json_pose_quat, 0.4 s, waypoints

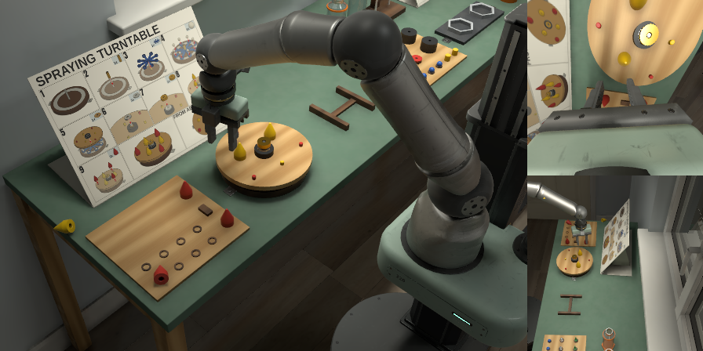R 201 -466 111, -3 -1 -100, -25 97 -1, 42. Camera 882 282 978, -53 -49 -69, -68 73 1
{"arm": {"position": [0.201, -0.466, 0.111], "rotation": [0.016, 0.128, -0.992, 0.005], "gripper": 0.042}}

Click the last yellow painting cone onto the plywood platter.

{"arm": {"position": [0.296, -0.500, 0.113], "rotation": [0.059, 0.413, -0.908, 0.034]}}
